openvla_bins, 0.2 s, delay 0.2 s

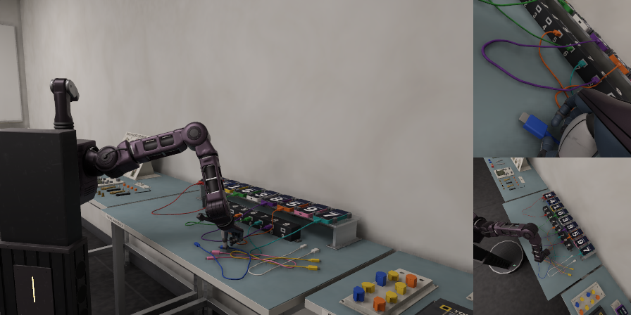R -25 326 1429, -1 99 17, 50 -14 86, 8, tips 15 25 91, 15 55 92, 6 36 62, -8 34 55, -18 33 50. Base. Camera 569, 1 -99 -17

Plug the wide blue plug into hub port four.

128 128 128 128 128 128 21 128 129 128 129 126 128 128 128 128 128 128 128 128 128 128 128 128 128
